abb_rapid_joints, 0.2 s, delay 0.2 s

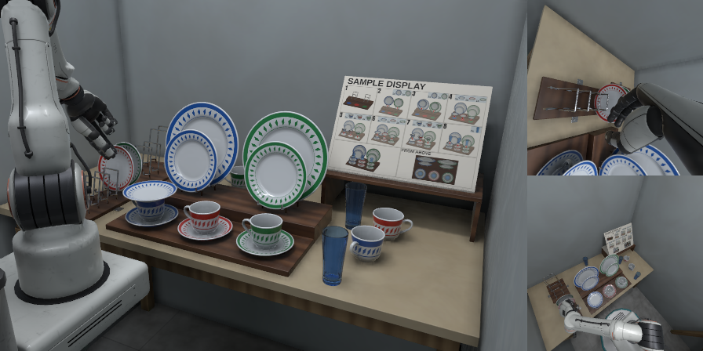R joints -45 7 115 -54 41 4, 520 299 947, 26 -49 -83, 66 72 -21, 18, tips 22 47 176, 34 86 178, 9 86 177, -14 57 94, -30 56 84. Torso joints 454. Base. Camera -469 -672 1367, 85 40 -35, 43 -90 1
MoveAbsJ [-44.8,6.9,115.4,-53.8,41.4,3.9], vmax, fine, tool0;
g_MoveTo 17.5;
Set_thumb [21.6,47.3,176.3];
Set_index [33.6,86.2,177.8];
Set_middle [9.3,86.0,177.4];
Set_ring [-13.7,57.2,94.1];
Set_little [-29.9,55.6,84.2];
Set_torso [454.5];
Set_base [0.0,0.0,0.0];

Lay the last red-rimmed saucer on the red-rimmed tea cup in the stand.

MoveAbsJ [-44.3,7.3,115.5,-65.0,37.2,31.8], vmax, fine, tool0;
g_MoveTo 17.7;
Set_thumb [21.6,47.0,176.4];
Set_index [33.2,85.9,178.0];
Set_middle [9.3,86.8,177.4];
Set_ring [-13.8,57.6,93.9];
Set_little [-30.2,55.6,84.0];
